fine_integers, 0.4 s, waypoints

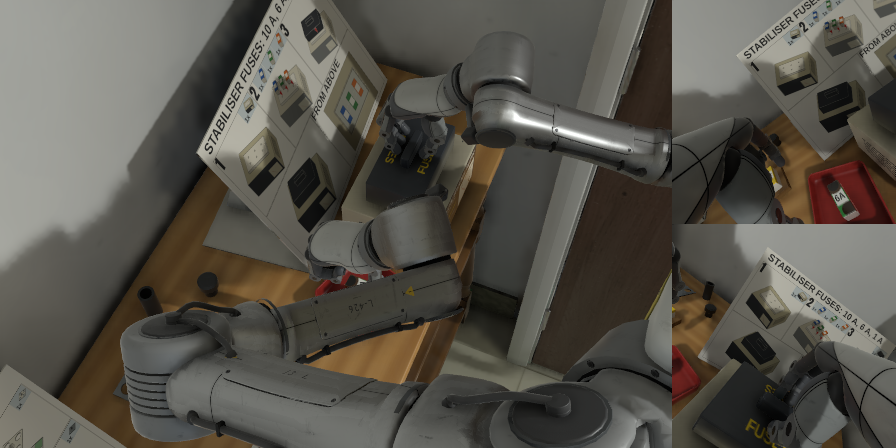R 591 -165 967, 2 1 -100, 93 36 3, 25, tips 15 30 134, 25 71 135, 7 72 135, -12 71 131. L 521 48 942, 1 -1 -100, -93 -36 0, 43, tips 12 -10 134, 16 -91 136, 7 -47 80, -11 -44 71. Camera 60 445 2019, 41 -35 -84, -70 -71 -5
59107,-16464,96747,17655,25825,385,2510,1523,3022,13400,2467,7113,13534,652,7191,13508,-1153,7149,13135,52058,4764,94249,25905,-17740,118,4279,1193,-989,13375,1648,-9118,13558,704,-4658,8014,-1086,-4363,7103

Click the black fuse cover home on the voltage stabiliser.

58597,-16817,100754,17654,25825,385,5288,1260,1526,13383,2467,8667,13520,625,8817,13491,-1155,8768,13139,52052,4772,94252,25902,-17741,118,4258,1170,-962,13380,1651,-9137,13558,706,-4659,8025,-1085,-4346,7047
